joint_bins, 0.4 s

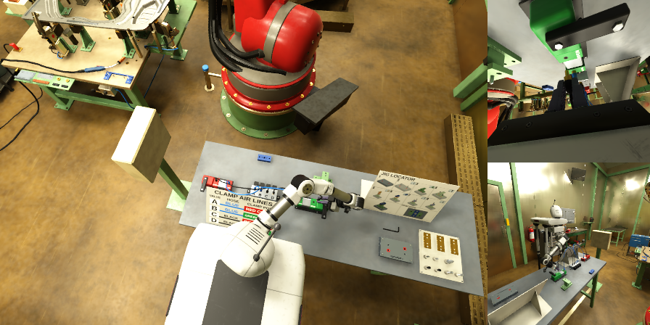R joints 29 108 130 77 65 104 5, 583 -355 121, 11 71 -70, -99 13 -2, 14. Torso joints 677. Base. Camera 104 -23 1615, 38 10 -92, 21 -98 -2

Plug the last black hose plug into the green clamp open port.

124 121 129 125 126 123 124 1 128 128 128 128
